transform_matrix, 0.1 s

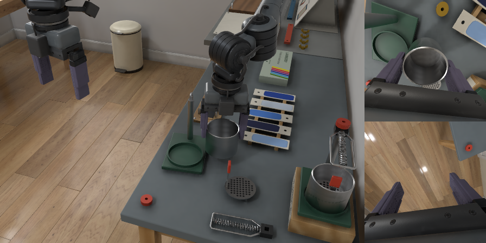R 506 19 245, 0 0 -100, 0 100 0, 94. L 277 275 86, 0 0 -100, -49 87 0, 79. Base. Camera 898 552 603, -68 -43 -59, -54 84 1
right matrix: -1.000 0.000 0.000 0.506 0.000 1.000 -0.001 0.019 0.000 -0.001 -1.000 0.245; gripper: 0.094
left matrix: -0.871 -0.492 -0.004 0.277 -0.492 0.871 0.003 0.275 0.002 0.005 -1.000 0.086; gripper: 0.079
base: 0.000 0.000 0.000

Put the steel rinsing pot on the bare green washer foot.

right matrix: -1.000 0.000 0.000 0.506 0.000 1.000 0.000 0.019 0.000 0.000 -1.000 0.245
left matrix: -0.871 -0.490 -0.002 0.304 -0.490 0.871 0.000 0.233 0.002 0.001 -1.000 0.088; gripper: 0.069
